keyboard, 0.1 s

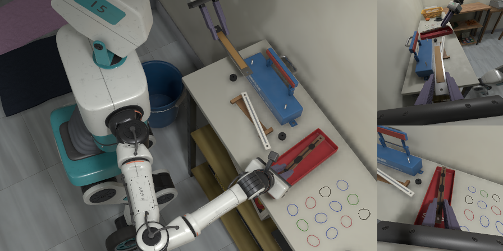R 291 1557 691, 51 71 48, 69 -1 -72, 18. L 99 1493 1175, 37 64 -67, -88 0 -48, 32. Base. Camera 1620, -1 88 48, 100 1 0

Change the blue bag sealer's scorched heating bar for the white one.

R> f1 x18 L> x32
